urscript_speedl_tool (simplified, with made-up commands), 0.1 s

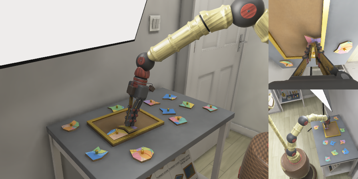R -18 472 842, -25 95 -19, 62 0 -79, 10. Base. Camera 529, 0 35 94, 100 -1 0

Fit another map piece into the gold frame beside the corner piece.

speedl(in_tool([0.002, 0.006, 0.018, 0.00, 0.00, 0.00]), a=5)
rq_move(243)
set_base([0.000, 0.000, 0.00])
